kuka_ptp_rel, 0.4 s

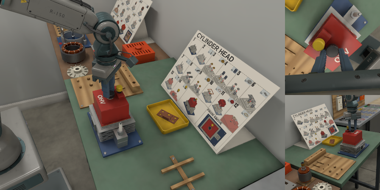R joints 6 4 -8 113 0 62 41, 441 -96 975, 0 0 -100, -82 -57 0, 28. Torso joints 401. Base. Camera 188 -606 1454, 46 59 -66, 81 -58 5

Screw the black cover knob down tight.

PTP_REL {A1 1.29, A2 -0.22, A3 1.18, A4 0.27, A5 -0.25, A6 -0.23, A7 -26.59}
GRIP(38.3)
